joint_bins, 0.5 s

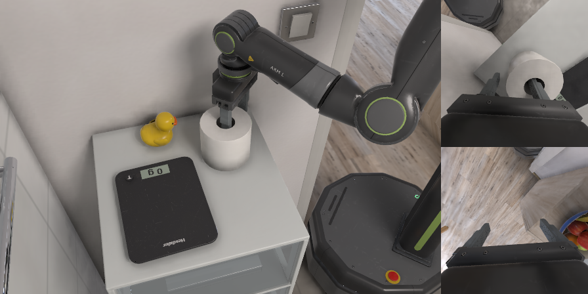R joints 48 11 68 13 -115 8, 641 -234 219, 0 0 -100, 0 100 0, 110. L joints 5 33 99 34 -103 6, 423 407 82, -1 0 -100, 0 100 0, 63. Torso joints 915. Camera 130 973 704, 33 -57 -75, -87 -50 -1

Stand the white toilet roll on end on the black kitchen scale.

128 128 128 128 128 128 255 128 128 127 128 129 127 65 128
